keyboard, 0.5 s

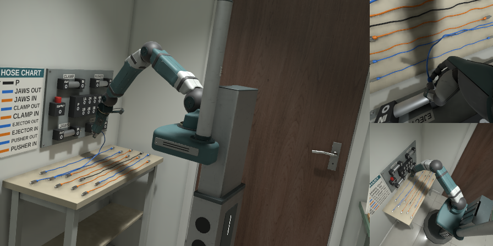R -410 461 1947, -31 49 81, -19 80 -56, 0, tips 18 34 107, 19 57 109, 6 36 72. Base. Camera 602, 3 18 98, 99 -15 0

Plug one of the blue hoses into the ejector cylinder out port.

> a7 w3 thumb 1 13 -9 index 2 -10 -9 middle 1 5 -2
